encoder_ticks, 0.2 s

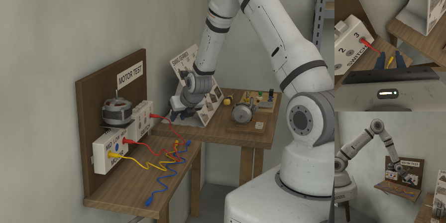R joints 15 40 115 8 -18 -4, 664 -174 110, 64 -22 -74, -33 -94 -1, 29. Torso joints 544. Base. Camera -320 820 619, 68 -65 -33, -69 -72 -1
2222,2507,3354,2134,1846,2004,29,544,0,0,2048

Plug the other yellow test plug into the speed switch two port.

2208,2572,3336,2275,1791,1941,29,544,0,0,2048
